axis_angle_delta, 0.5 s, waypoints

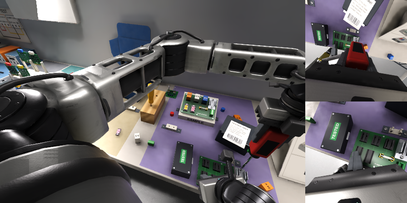R 352 90 851, 30 48 -82, 85 -53 0, 0. L 476 23 1020, 0 0 -100, 48 -88 0, 42. Base. Head 48 40. Camera 96 63 1345, 51 57 -64, 75 -67 0

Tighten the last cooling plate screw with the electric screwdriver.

right position: 0.0 0.0 -0.5; rotation: -0.70 0.69 -0.21 0.5
left position: 0.0 0.0 -2.1; rotation: -0.92 -0.24 0.31 0.1; gripper: 3.2
base: 0.0 0.0 0.0
